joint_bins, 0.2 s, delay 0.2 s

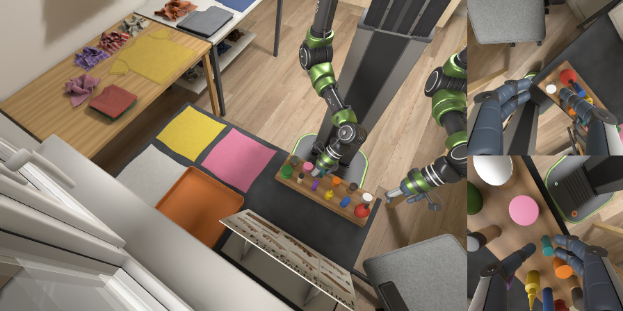R joints -41 -7 92 -35 -77 -102, 376 -36 63, -7 2 -100, -84 53 7, 28, tips 0 -23 145, 12 22 147, -12 21 146. L joints 8 -10 115 35 -86 120, 433 209 187, 0 0 -100, 57 -82 0, 45, tips 0 31 145, 12 -31 146, -12 -31 146. Torso joints 730. Base. Camera 933 -79 1000, -43 -29 -85, -46 88 -7

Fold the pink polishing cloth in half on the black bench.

128 127 141 129 119 121 57 128 128 128 128 128 128 128 128 128 128 128 128 128 128 128 92 128 128 128 128 128 128 128 128 128 128 128 128 128
